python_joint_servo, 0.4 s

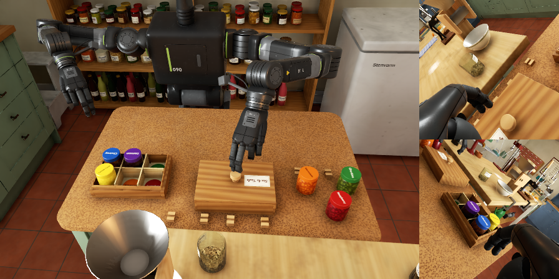R joints 45 97 -17 131 102 -52 7, 400 -282 993, 17 12 -98, 81 55 21, 63, tips 15 8 125, 24 85 126, 7 86 126, -10 40 66, -22 39 60. L joints 110 51 -85 94 81 -71 28, 590 227 989, 0 0 -100, -96 29 0, 73, tips 15 -3 124, 24 -91 126, 7 -91 125, -10 -40 66, -21 -39 59. Torso joints 191. Base. Camera 1209 225 1590, -75 -10 -66, -11 99 -3
right.servo_j([0.788, 1.688, -0.303, 2.289, 1.776, -0.904, 0.125])
right.gripper.move(0.063)
right.move_thumb(0.015, 0.008, 0.125)
right.move_index(0.024, 0.085, 0.126)
right.move_middle(0.007, 0.086, 0.126)
right.move_ring(-0.010, 0.040, 0.066)
right.move_little(-0.022, 0.039, 0.060)
left.servo_j([1.928, 0.888, -1.479, 1.643, 1.420, -1.234, 0.495])
left.gripper.move(0.073)
left.move_thumb(0.015, -0.003, 0.124)
left.move_index(0.024, -0.091, 0.126)
left.move_middle(0.007, -0.091, 0.125)
left.move_ring(-0.010, -0.040, 0.066)
left.move_little(-0.021, -0.039, 0.059)
torso.move(0.191)
base.move(0.000, 0.000, 0.000)

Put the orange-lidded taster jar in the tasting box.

right.servo_j([0.788, 1.688, -0.302, 2.289, 1.775, -0.905, 0.126])
right.move_ring(-0.010, 0.040, 0.065)
right.move_little(-0.021, 0.039, 0.060)
left.servo_j([1.899, 1.034, -1.454, 1.623, 1.426, -1.240, 0.409])
left.gripper.move(0.074)
left.move_index(0.024, -0.091, 0.125)
